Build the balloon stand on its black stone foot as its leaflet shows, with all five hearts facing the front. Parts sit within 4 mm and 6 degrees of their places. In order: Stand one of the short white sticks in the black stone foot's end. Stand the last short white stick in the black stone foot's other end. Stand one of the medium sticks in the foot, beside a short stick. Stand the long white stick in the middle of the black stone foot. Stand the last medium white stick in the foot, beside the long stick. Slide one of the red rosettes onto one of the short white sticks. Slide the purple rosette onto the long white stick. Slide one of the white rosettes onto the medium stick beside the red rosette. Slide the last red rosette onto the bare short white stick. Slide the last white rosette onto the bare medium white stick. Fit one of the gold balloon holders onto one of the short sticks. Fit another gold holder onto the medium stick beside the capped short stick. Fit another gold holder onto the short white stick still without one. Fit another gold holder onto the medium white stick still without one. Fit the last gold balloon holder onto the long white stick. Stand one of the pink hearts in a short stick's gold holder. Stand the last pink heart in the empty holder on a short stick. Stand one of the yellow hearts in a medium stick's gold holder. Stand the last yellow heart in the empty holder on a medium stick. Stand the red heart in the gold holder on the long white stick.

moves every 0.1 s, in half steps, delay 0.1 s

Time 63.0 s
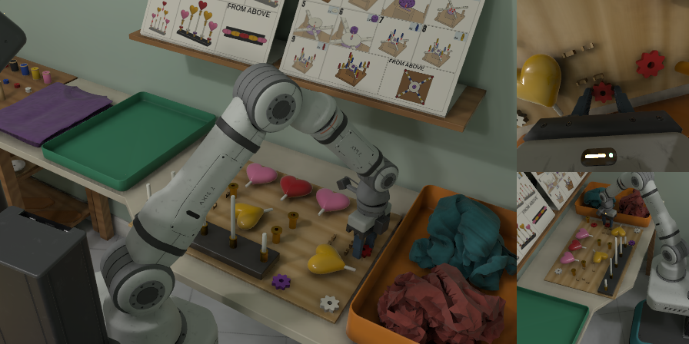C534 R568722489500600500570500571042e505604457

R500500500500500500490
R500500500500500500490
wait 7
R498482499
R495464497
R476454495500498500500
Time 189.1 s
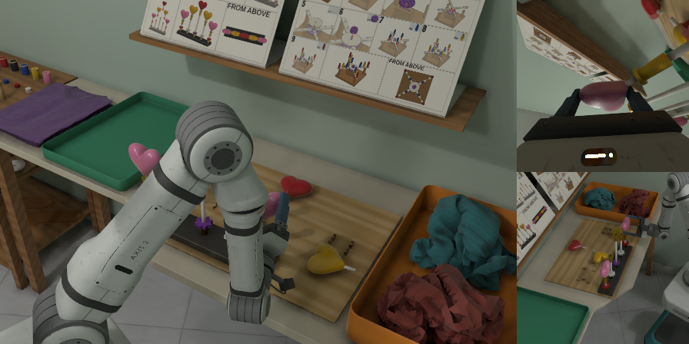C534 R511676477519469593441572536082e485602418

R500510500
R500510500
R500510500
hold
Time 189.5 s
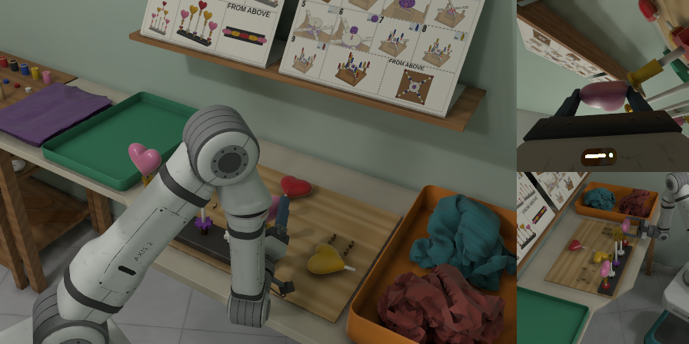C534 R511678477519469593441572536082e487604418

hold
R500500500500500500528
hold
hold
hold
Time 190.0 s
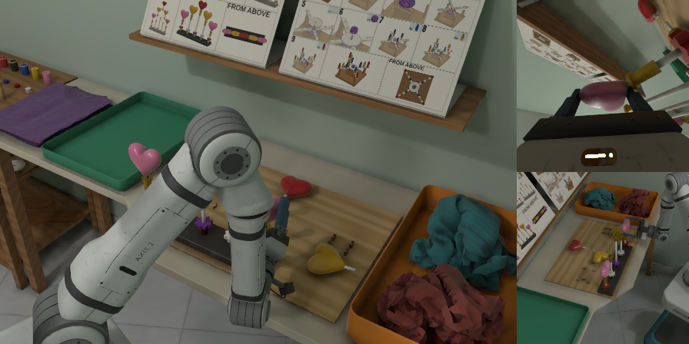C534 R511678477519469593441572537083e488605419

hold
hold
hold
hold
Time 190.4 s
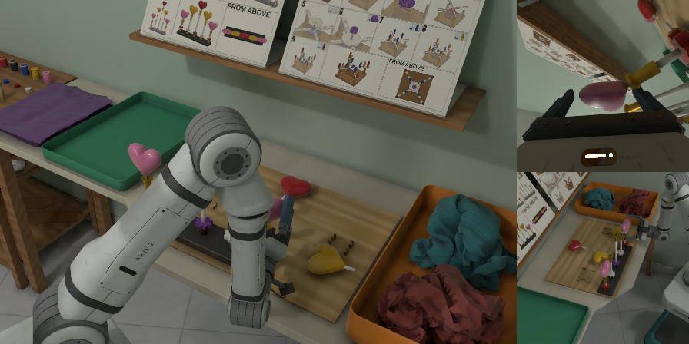C534 R511679477519469593441572536110e488605419

R496502476498500499500
R496500455496500500500
R498484450491500500500
R501466462486500497500
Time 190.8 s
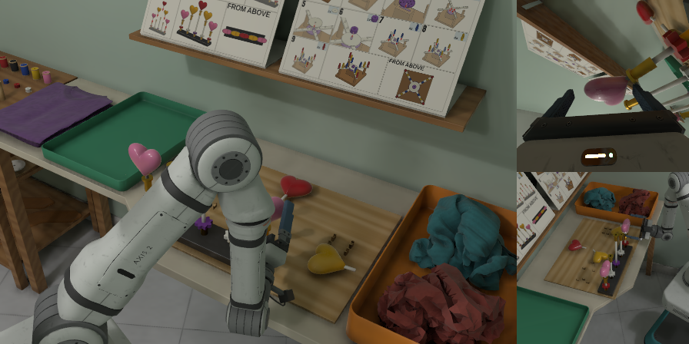C534 R510678471519471594441573535110e488604415

R502450470479500496500
R505438476478502496500
R503430490475506496500
R503428508471510495500
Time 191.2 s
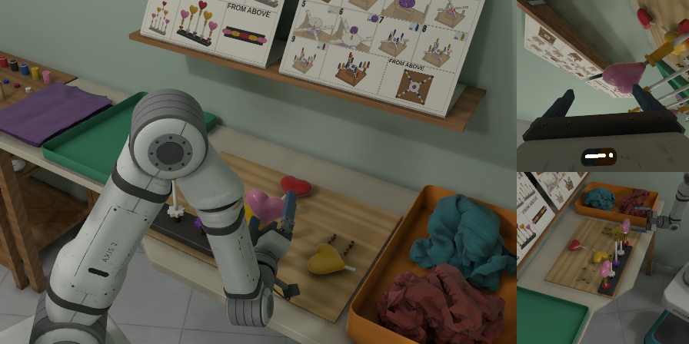C534 R511669465519482597443578526110e471591404

R496432530470514494500
R493440546470518494500
R489452557470522494500
R486466564470522494500
